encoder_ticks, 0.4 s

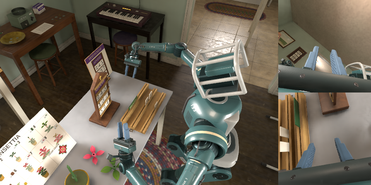R joints 90 54 -89 66 -57 80 -73, 562 -308 908, 7 57 -82, 99 -14 -1, 50. L joints 57 71 -80 111 -125 -71 77, 431 222 1086, 24 -58 78, -82 30 48, 30. Torso joints 299. Base. Camera 212 730 1893, 18 -66 -73, -97 -26 0
3072,2661,1034,2794,1400,2957,1219,50,2697,2858,1137,3306,630,1239,2919,30,299,0,0,2048

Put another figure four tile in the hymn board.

3073,2662,1036,2786,1400,2964,1213,50,2697,2858,1137,3306,630,1239,2920,30,299,0,0,2048
